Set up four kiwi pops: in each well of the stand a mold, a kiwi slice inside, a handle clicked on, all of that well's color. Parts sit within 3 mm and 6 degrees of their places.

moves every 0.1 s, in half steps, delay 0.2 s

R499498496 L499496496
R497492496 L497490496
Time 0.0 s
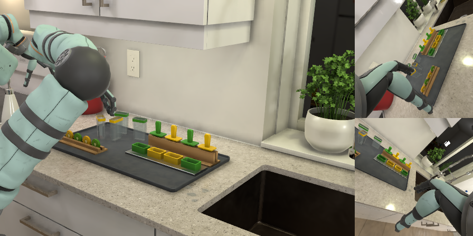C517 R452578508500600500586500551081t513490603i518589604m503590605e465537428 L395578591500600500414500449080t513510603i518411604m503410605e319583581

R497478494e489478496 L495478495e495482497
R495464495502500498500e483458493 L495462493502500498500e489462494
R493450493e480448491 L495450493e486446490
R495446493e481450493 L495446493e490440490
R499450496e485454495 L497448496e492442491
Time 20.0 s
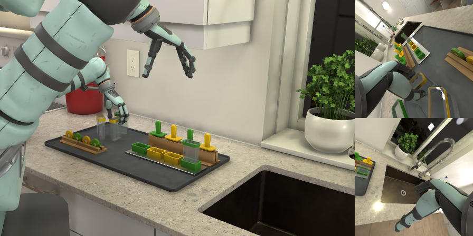C517 R499548491500600500596500527081t513490603i518589604m503590605e479503409 L448622630500600500414500551029t513482605i518441605m503440605e383591591

Lt499495500i500506500m500505500
L498498498t500499500i500502500m500501500
Lt501494498i500504498m500501499
Lt501489497i499506498m500502499
L500498498t501486496i499508497m500504498
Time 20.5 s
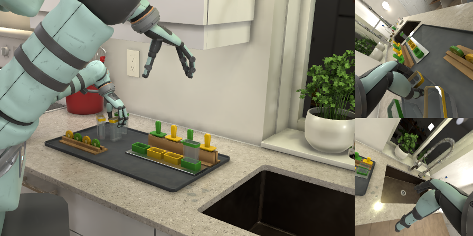C517 R499548491500600500596500527081t513490603i518589604m503590605e479503409 L448624630500600500414500551022t513480605i518445606m503444606e383593591

hold
L499494496i500509498
L497482496
L497464496
L499446496
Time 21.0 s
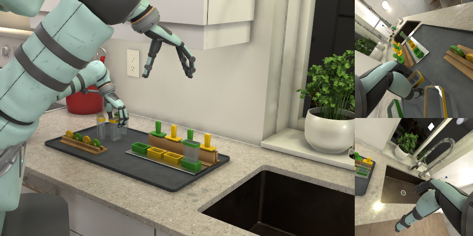C517 R499548491500600500596500527081t513490603i518589604m503590605e479503409 L448623630500600500414500551020t513478604i518445606m503444605e383592591

L503432493500496500500
L519434478500484500500
L532444464500474500500
L539460457500468500500
L543472454500466498500
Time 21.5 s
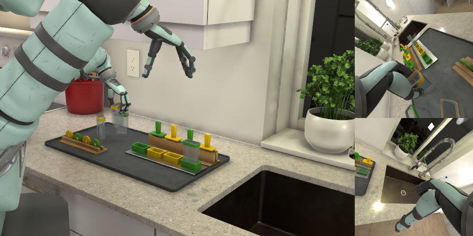C517 R499548491500600500596500527081t513490603i518589604m503590605e479503408 L452608626499600500409499541020t513478604i518445606m503444605e380585593

L543482456500466498500e495508497
L541488456500466498500
L543490456500466498500
L543492456500466498500
L541494454500466498500
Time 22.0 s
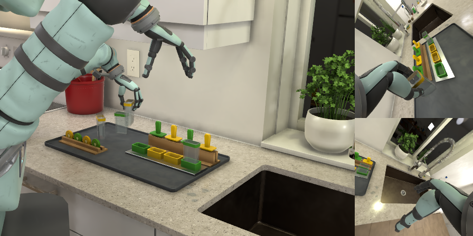C517 R499548491500600500596500527081t513490603i518589604m503590605e479503409 L463604616500600501401500513020t513478604i518445606m503444605e379585592

L541496454500466500500
L541498454500466500500
L543498456500466498500e526482508
L543500456500466498500
L543502456500464498500
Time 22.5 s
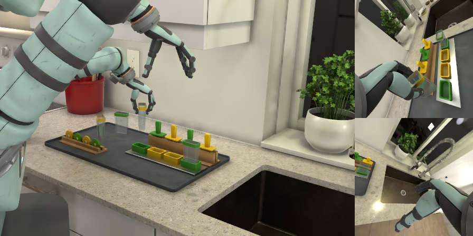C517 R499548491500600500596500527081t513490603i518589604m503590605e479503409 L476604604499600501402499479020t513478604i518445606m503444605e381578594

L541504456500464498500
L541506454498466498500
L541506454498466498500
L543508456500466500500t502487497i499510497
L543512456500466500500
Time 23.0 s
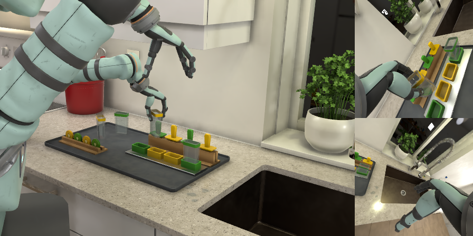C517 R499548491500600500596500527081t513490603i518589604m503590605e479503409 L488606592500600500415500448020t513478604i518445606m503444605e394574596

L541516456500466498500
L535516459500470498500
L529516467500476500500
L520514476500482500500
L513512481500488498500
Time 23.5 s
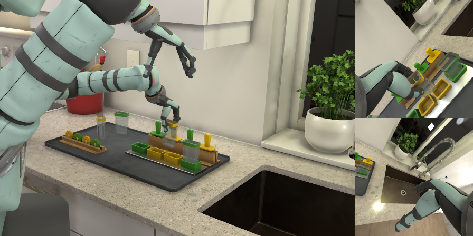C517 R499548491500600500596500527081t513490603i518589604m503590605e479503409 L499611581500600500434500425020t513478605i518445606m503445605e415580593

L506508489
L501502496500498500500
hold
L497496496
hold
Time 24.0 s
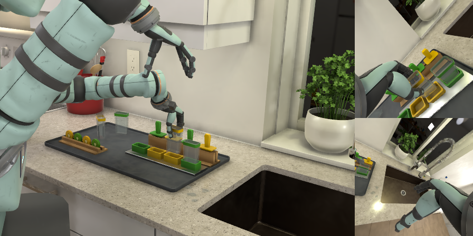C517 R499548491500600500596500527081t513490603i518589604m503590605e479503409 L502614578500600500441500420020t513478605i518445606m503445605e421583591

hold
L497502496500502498500
L495508495499504496500
L493516497
L496524499e495524495
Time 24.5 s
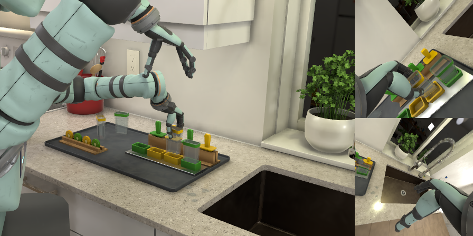C517 R499548491500600500596500527081t513490603i518589604m503590605e479503409 L502615578501600500440500420020t513478605i518445606m503445605e421583591

L498526498
L500522498t500487497
L499514496
L499506496
hold
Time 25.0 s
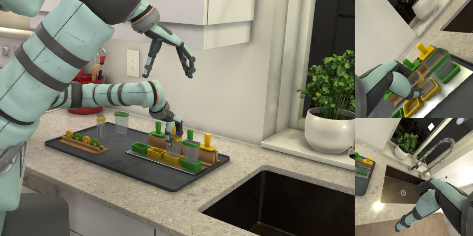C517 R499548491500600500596500527081t513490603i518589604m503590605e479503409 L502622578501600499439500421020t513478605i518446606m503445605e419588590

L498500498
L498500498
hold
Lt501490498i500507498m500503500
L498498498t500497499i500503499m500501500
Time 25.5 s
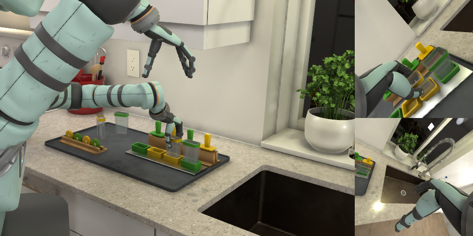C517 R499548491500600500596500527081t513490603i518589604m503590605e479503409 L502623578502600499439501421020t513478605i518446606m503445605e419588590

L498494498t500501500i500499500m500499500
L498492498t500501500i500499500
L497488496t500501500i500498500m500498500
L499476496t500502500i500498500m500497500
L499462496t500505500i500493500m500494500
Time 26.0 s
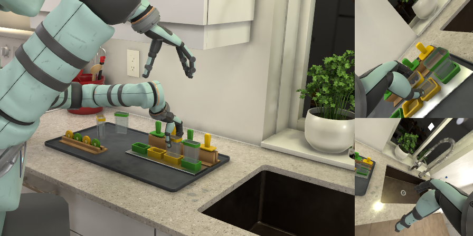C517 R499548491500600500596500527081t513490603i518589604m503590605e479503409 L502622578501600499439500421024t513480605i518444606m503443605e419588590

L497444496t500510500i500489500m500489500
L494430501i500490500
L475430517500504500500
L452438537500510500500t500502500
L432458553498516500500
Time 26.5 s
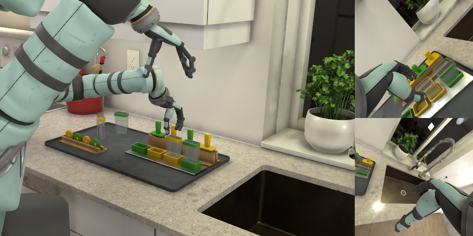C517 R499548491500600500596500527081t513490603i518589604m503590605e479503409 L501609579502600500439501421044t513489605i518433606m503432605e420582591

L421478561500518500500e391464517
L416488564500518502500e387462506
L418492563500518502500e388452497
L421496561502518502500e397478490
L421502561502520502500e416536484
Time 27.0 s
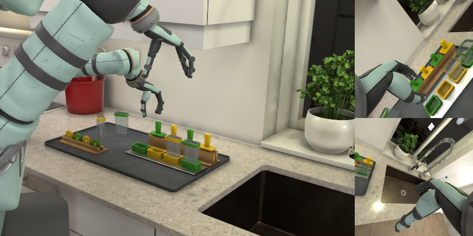C517 R499547491500600500596500527081t513490603i518589604m503590605e479503409 L481601595502600499427500431046t512490605i518431606m503431605e394570596

L418500567502518502500
L415508568500516502500
L414510566500516502500
L414514564500518502500
L416518564500518502500
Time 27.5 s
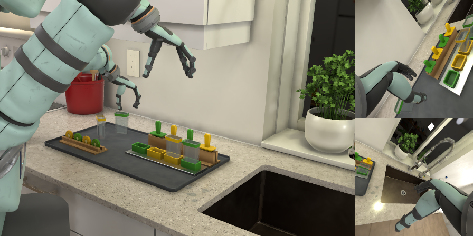C517 R499548491500600500596500527081t513490603i518589604m503590605e479503409 L457602615501600499415501448046t512490605i518431606m503431605e367581590

L419522561500516502500
L432524551501514504500
L444524540501512504500
L460522529500508502500
L475518517500506500500e503522491
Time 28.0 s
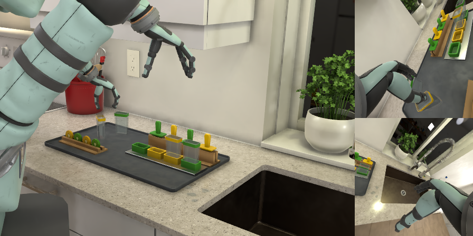C517 R499548491500600500596500527081t513490603i518589604m503590605e479503409 L438608630500600500408500460046t512490605i518431606m503431605e360590585

L487510506
L494504501
hold
L499496496
hold
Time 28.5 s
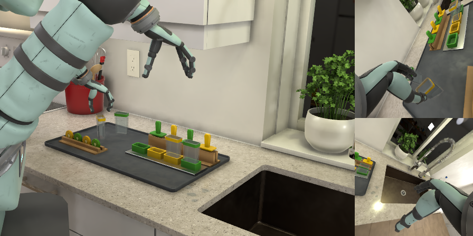C517 R499548491500600500596500527081t513490603i518589604m503590605e480503409 L433612634500600500407500464046t512490605i518431606m503431605e360594583

hold
L500510498t500497500i500503500m500503500
L502524500t500495500i500505500m500505500
L502534500t500495500m500505500
L500540498t500495500i500506500m500505500
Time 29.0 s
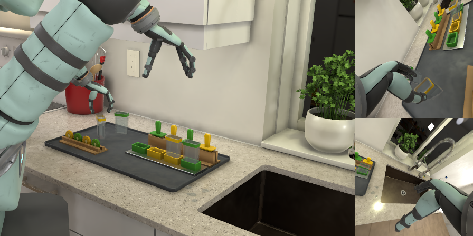C517 R499548491500600500596500527081t513490603i518589604m503590605e480503409 L434614634500600500407500464044t513489605i518433606m503433605e360594583

L498536498t500495500i500507500m500505500
L498528498t500496500i500507500m500505500
L499516496502500500500t500495500i500507500m500505500
L499506496t500495500i500507500m500505500
Lt500494500i500507500m500505500
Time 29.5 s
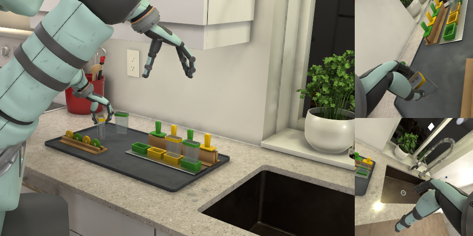C517 R499548491500600500596500527081t513490603i518589604m503590605e480503409 L434624634500600500407500464026t513481605i518444606m503441605e361601580

Lt500500499i500502499m500505500
Lm500505500
Lt501493498i500507498m500501499
Lt501487498i499509498
Lt501483496i499511497m501502498
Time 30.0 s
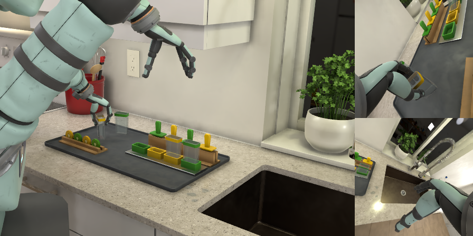C517 R499548491500600500596500527081t513490603i518589604m503590605e480503409 L434624634500600500407500464022t513482604i518447605m503447606e361601580

L497494496
L499482496m500504499
L501464496t502485497
L508448490500496500500e502476514
L521438480500494500500e505470517
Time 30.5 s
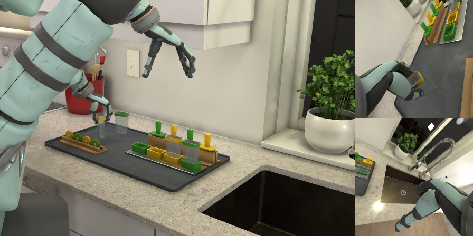C517 R499548491500600500596500527081t513490603i518589604m503590605e480503409 L434621634500600500407500464020t512479604i518447606m503446605e361599581

L542442460500488500500e507466519
L561454444500482500500
L572472436500478500500
L575490432500476500500
L577502432500476498500e539474524
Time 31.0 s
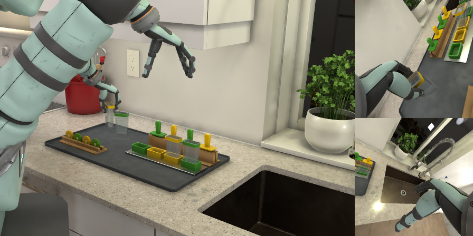C517 R499548491500600500596500527081t513490603i518589604m503590605e479503409 L445609625499600500412500453020t512479605i518447606m503446605e362592585

L577508432500478498500e549472526
L577512432500478498500e562462528
L575512432500478498500e572464526
L575512430498478498500e585478522
L573510432498476498500e596502514
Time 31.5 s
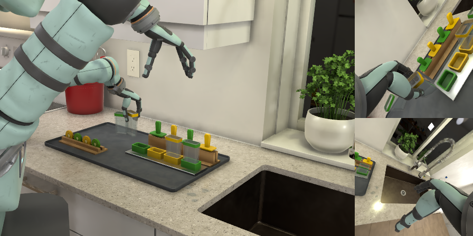C517 R499548491500600500596500527081t513490603i518589604m503590605e479503409 L469612605499600501426500433020t512479605i518447606m503446605e378579593

L567504441500480498500
L554500452500484498500
L538498463500488498500
L526494473500494500500
L513494483500498500500
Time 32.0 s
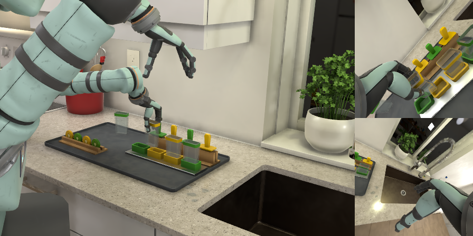C517 R499548491500600500596500527081t513490603i518589604m503590605e479503409 L485615591500600500439500421020t512479605i518447606m503446605e398581595

L505494491500498498500
L499496496
hold
hold
hold
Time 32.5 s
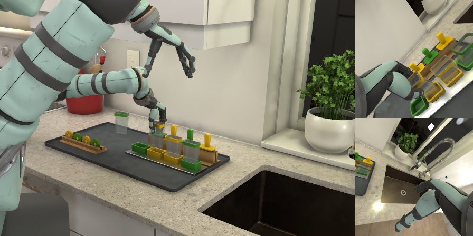C517 R499548491500600500596500527081t513490603i518589604m503590605e479503409 L488614589500600500441500419020t512479605i518447606m503446605e404583594

L499502496502498500500
L499508496504494499500
L499516496
L500524498
L498526498
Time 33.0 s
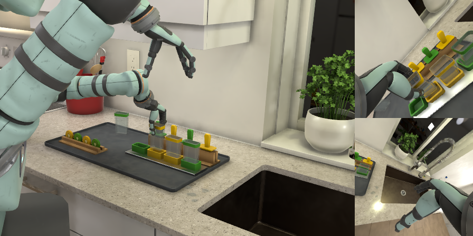C517 R499548491500600500596500527081t513490603i518589604m503590605e479503409 L488617588500600501443501418020t512479605i518447606m503446605e405584594

L497522496
L498514498
L498508498
hold
hold
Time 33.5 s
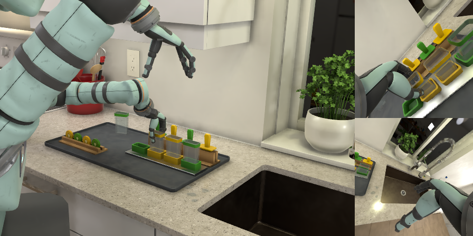C517 R499548491500600500596500527081t513490603i518589604m503590605e479503409 L488623589500600502443502418020t512479605i518447606m503446605e404588593

hold
L500498498t502489498i500508498m500503499
L500496498t501496499i500503499m500501499
L498492498t500501500i500499500m500499500
L497488496t500501500i500499500m500499500
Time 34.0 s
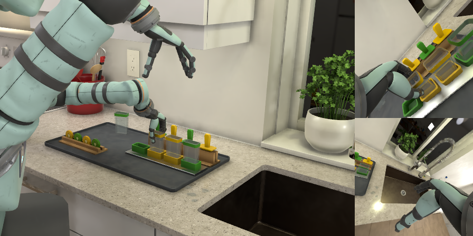C517 R499548491500600500596500527081t513490603i518589604m503590605e479503409 L488623589500600502443501418021t512480605i518447606m503446605e404588593

L499476496t500501500i500498500m500498500
L499460496t500502500i500498500m500497500
L498442498t500505500i500493500m500494500
L494430503t500509499i500488499m500490500
L477436532500494500500t501508499i500488499m500490500e481462509
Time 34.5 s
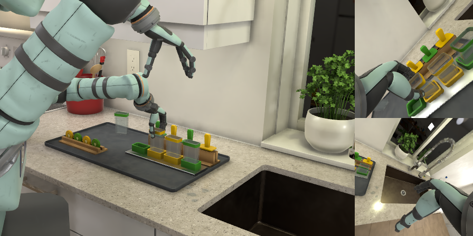C517 R499548491500600500596500527081t513490603i518589604m503590605e479503409 L488615589500600502443502418028t512483605i518442606m503441605e405583594

L457452565500490500500t501505500e453462508
L445474581500488500500t500501500i500497500e438466505
L443490589500486500500e435472501
L441498590500486500500e443478498
L442502587500486502500e446490495
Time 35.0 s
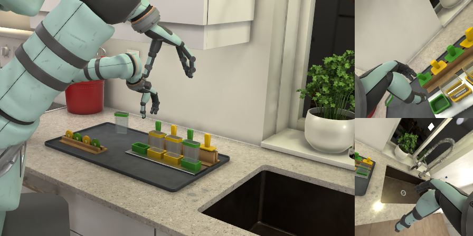C517 R499548491500600500596500527081t513490603i518589604m503590605e479503409 L479605604500600501449501414046t513490604i518431605m503432605e395574596

L444506587500486502500
L443510589500486500500
L442512587502486500500
L444514585502486502500e481524495
L450514576500488502500
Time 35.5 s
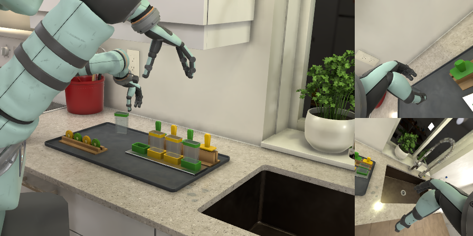C517 R499548491500600500596500527081t513490603i518589604m503590605e480503409 L462607632500600500462500407046t512490604i518431605m503431605e380572594

L460514560500490500500
L471510542502492500500
L480506526
L488502512502498502500
L494500503
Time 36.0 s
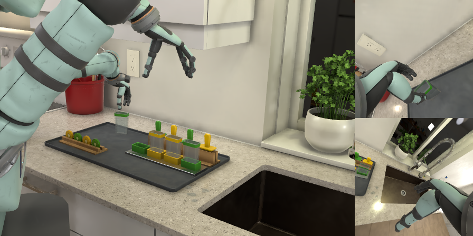C517 R499548491500600500596500527081t513490603i518589604m503590605e479503409 L452611647500600500470500405046t512490604i518431605m503431605e377576594

L498498498500498500500
hold
hold
L495510497t500496500i500503500m501503500
L495524497t500494500i500505500m501505500
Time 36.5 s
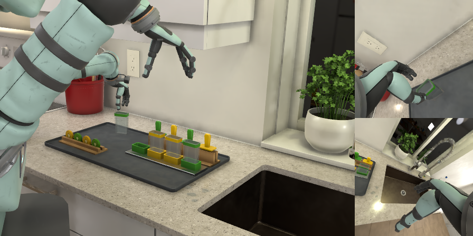C517 R499548491500600500596500527081t513490603i518589604m503590605e479503409 L451612649500600500471500404046t512490604i518431605m503431605e377577594

L495534497i500505500m500505500
L497538496t500496500i500505500m500505500
L497536496t500496500i500505500m500505500
L497528496t500496500i500505500m500505500
L499516496t500496500i500506500m500505500
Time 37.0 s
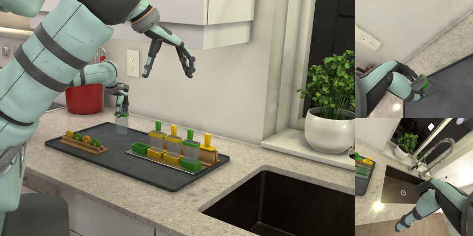C517 R499548491500600500596500527081t513490603i518589604m503590605e479503409 L451622648500600500471500404032t513483604i518438605m504439605e377582593

L500506498t500496500i500506500m500505500
Lt500496500i500506500m500505500
Lt500498500i500506500m500505500
Li500502500m500501500
Lt501493498i500504498m500501499
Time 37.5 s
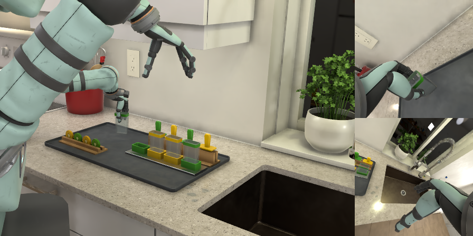C517 R499548491500600500596500527081t513490603i518589604m503590605e479503409 L451625648500600500471500404022t513480605i518446606m504445606e377583592

Lt501487497i499506498m500502499
Lt501486496i499507497m500503498
L497494496t501487497i499509497m500505498
L497482496
L499466496
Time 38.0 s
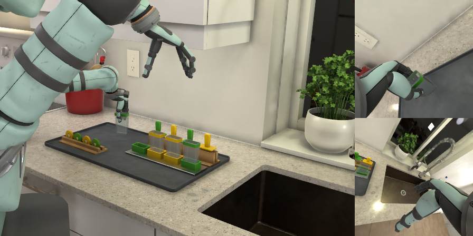C517 R499548491500600500596500527081t513490603i518589604m503590605e479503409 L451625648500600500471500404020t513478604i517446605m503445605e377583592

L502452489i500509498
L508444476500504500500
L520450450500510500500
L531464425500514500500
L538476416500516500500
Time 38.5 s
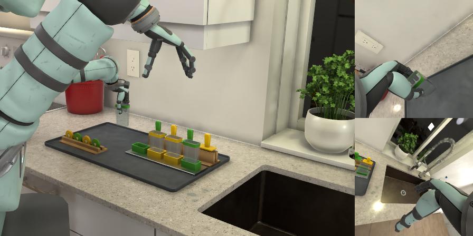C517 R499548491500600500596500527081t513490603i518589604m503590605e479503409 L452614645500600500469500405020t513479604i518446606m503445605e376578593

L539486412500516500500
L539492412500516498500e515496503
L539496412498518498500e521498504
L539502412498518500500e525496506
L537506412498516500500e527502505
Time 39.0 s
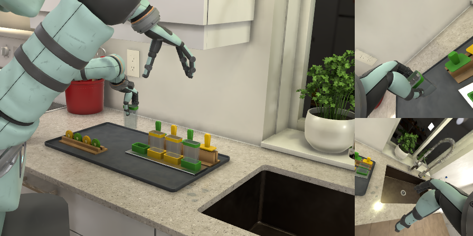C517 R499548491500600500596500527081t513490603i518589604m503590605e479503409 L463610622500600501455501411020t513479604i518446606m503445605e378574594

L533506423498514498500
L527508436500514498500
L520508454500510500500
L513504469498506500500
L505502483
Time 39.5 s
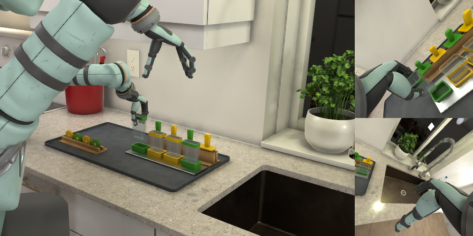C517 R499548491500600500596500527081t513490603i518589604m503590605e479503409 L473613601500600501442501418020t513479604i518446606m503445605e386575595

L503500491
L499498494
hold
hold
hold
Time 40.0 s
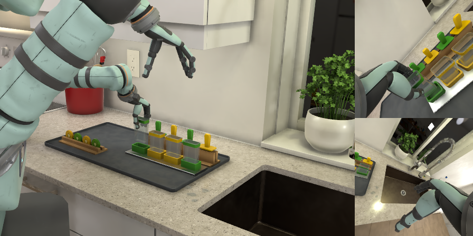C517 R499548491500600500596500527081t513490603i518589604m503590605e479503409 L474614599500600500442500419020t513479604i518446606m503445605e387576595

L497500496502500498500
L497508494
L497518496
L497526496
L498526498
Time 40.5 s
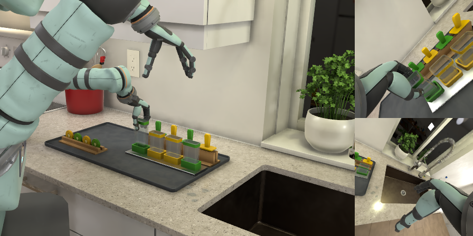C517 R499548491500600500596500527081t513490603i518589604m503590605e479503409 L474617598501600500441501419020t513479604i518446606m503445605e386578595

L500520498
L499514496
L497508496
hold
hold
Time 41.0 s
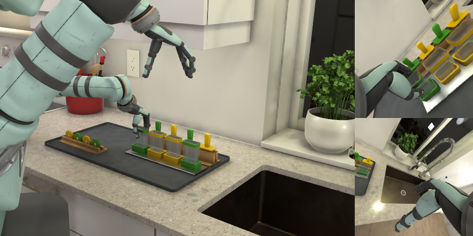C517 R499548491500600500596500527081t513490603i518589604m503590605e479503409 L474623598501600501442501419020t513479604i518446606m503446605e386581594

hold
hold
L500496498t500494499i500504499m500502500
L500494498t499500500i500501500m500501500
L497492496t500501500i500499500m500499500
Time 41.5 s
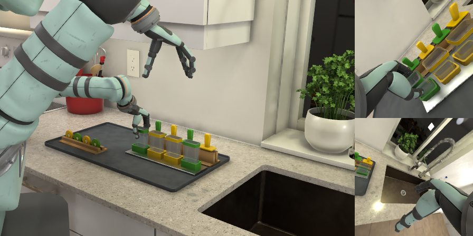C517 R499548491500600500596500527081t513490603i518589604m503590605e479503409 L474623598501600501442501419020t513479604i518446606m503445605e386581594

L497488496t500501500i500498500m500498500
L498482498t500501500i500497500m500497500
L500476498t500502500i500497500m500497500
L499468496t500508500i500490500m500492500
L497462496t500509500i500488500m500489500
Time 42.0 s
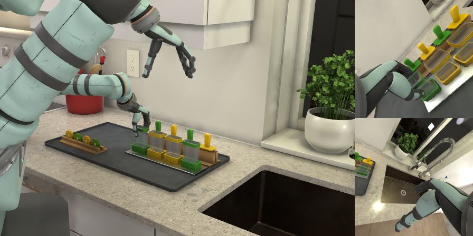C517 R499548491500600500596500527081t513490603i518589604m503590605e479503409 L474620599501600500442501419026t512481605i518443606m503442605e386579595

L498460498
L500462498e505484503
L500468498e504492501
L498476498e502494500
L498484498e500494500
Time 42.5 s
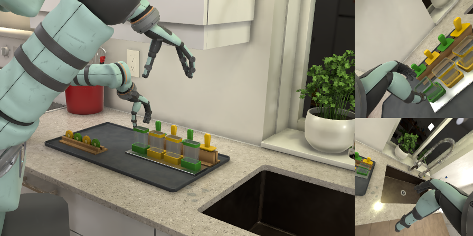C517 R499548491500600500596500527081t513490603i518589604m503590605e479503409 L474611598501600501441501419046t512490605i518431606m503432606e387574595

Le502496502
Li500501500
hold
hold
L497496496
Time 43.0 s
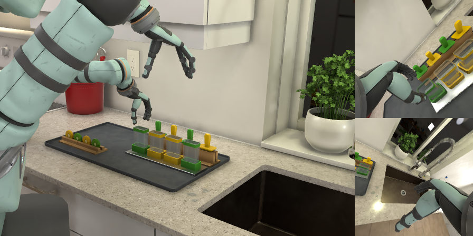C517 R499548491500600500596500527081t513490603i518589604m503590605e479503409 L474609599501600500442501419046t512490605i518431606m503431606e387572596

hold
hold
R497492496e500494502 L498492498e500488500
R497480496e494482501 L498478498e496454501
R495464497e490466502 L497462496e496426499
